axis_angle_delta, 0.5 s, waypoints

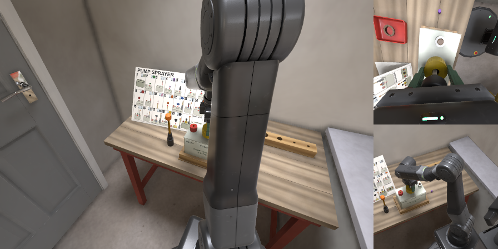R 452 166 178, 0 0 -100, -97 -23 0, 56. Base. Camera -92 34 676, 69 30 -66, 40 -92 0

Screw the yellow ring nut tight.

position: 0.0 -0.1 -0.1; rotation: -0.01 -0.01 -1.00 39.3; gripper: 4.7
base: 0.0 0.0 0.0
